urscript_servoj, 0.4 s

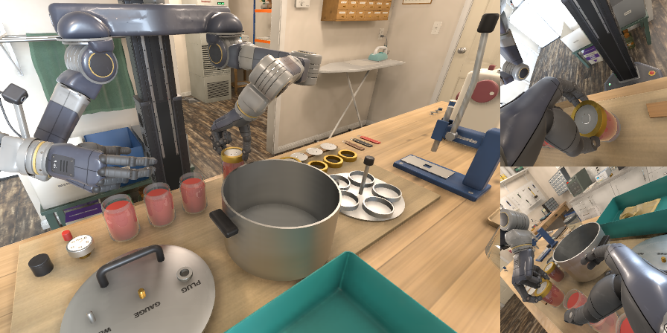R joints 71 44 -53 92 107 -84 18, 451 -209 196, -25 91 -34, 96 27 0, 80, tips 15 -1 125, 24 94 125, 7 94 125, -10 40 66, -22 39 59. L joints 16 86 -83 70 121 -103 -98, 419 32 128, 0 1 -100, 92 39 0, 57, tips 15 -10 124, 24 -82 125, 5 -82 125, -10 -42 56, -22 -42 51. Torso joints 589. Base. Camera 966 -280 450, -72 48 -50, 55 83 0
servoj([1.2398, 0.7697, -0.9183, 1.6105, 1.8739, -1.4689, 0.3075]) # right
rq_move(43) # right
set_thumb([0.015, -0.001, 0.125]) # right
set_index([0.024, 0.094, 0.125]) # right
set_middle([0.007, 0.094, 0.125]) # right
set_ring([-0.010, 0.040, 0.066]) # right
set_little([-0.022, 0.039, 0.059]) # right
servoj([0.2852, 1.5081, -1.4515, 1.2187, 2.1081, -1.7936, -1.7137]) # left
rq_move(104) # left
set_thumb([0.015, -0.010, 0.124]) # left
set_index([0.024, -0.082, 0.125]) # left
set_middle([0.005, -0.082, 0.125]) # left
set_ring([-0.010, -0.042, 0.056]) # left
set_little([-0.022, -0.042, 0.051]) # left
set_torso([0.589])
set_base([0.000, 0.000, 0.0000])

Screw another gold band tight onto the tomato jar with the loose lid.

servoj([1.1523, 0.6406, -1.0621, 1.8391, 1.6621, -1.2458, 0.4729]) # right
set_little([-0.021, 0.039, 0.059]) # right
servoj([0.4930, 1.5552, -1.3541, 1.4485, 2.1085, -1.5216, -1.1247]) # left
rq_move(143) # left
set_thumb([0.017, -0.040, 0.119]) # left
set_index([0.022, -0.066, 0.124]) # left
set_middle([0.006, -0.067, 0.122]) # left
set_ring([-0.011, -0.043, 0.056]) # left
set_torso([0.591])
set_base([0.000, 0.000, -0.0003])
